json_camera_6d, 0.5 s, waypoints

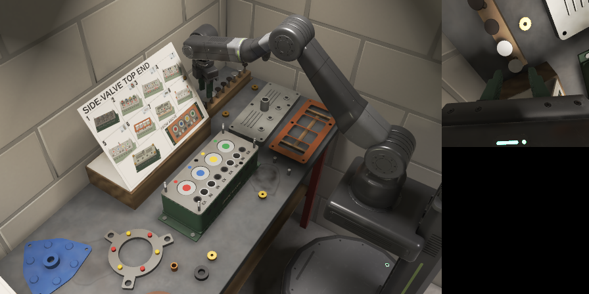R -56 -209 1622, -1 70 71, 53 61 -59, 43. Base. Camera 1149, 0 -70 -71
{"arm": {"position": [-0.056, -0.209, 1.622], "rotation": [0.849, -0.372, 0.375, 0.528, 0.607, -0.594], "gripper": 0.043}, "base": [0.000, 0.000, 0.000]}

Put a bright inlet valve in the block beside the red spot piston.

{"arm": {"position": [-0.056, -0.185, 1.646], "rotation": [0.849, -0.376, 0.371, 0.528, 0.611, -0.590], "gripper": 0.043}, "base": [0.000, 0.000, 0.000]}
